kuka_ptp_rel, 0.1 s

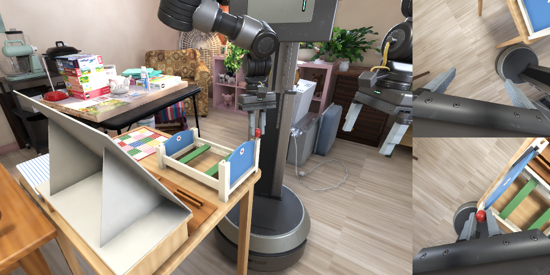R joints 82 -1 -117 117 -69 -31 -4, 359 -20 161, 18 10 -98, 50 -86 0, 23. L joints 95 41 -118 115 -57 -7 97, 473 245 231, 8 -15 -99, -89 -45 0, 110. Torso joints 828. Base. Camera 1055 44 491, -84 -29 -46, -31 95 -3

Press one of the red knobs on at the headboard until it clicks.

R: PTP_REL {A1 -0.31, A2 0.21, A3 -0.07, A4 -0.15, A5 0.41, A6 -0.52, A7 -0.49}
R: GRIP(0.3)
L: PTP_REL {A1 -0.01, A2 0.08, A3 -0.01, A4 -0.01, A5 0.04, A6 0.01, A7 -0.09}
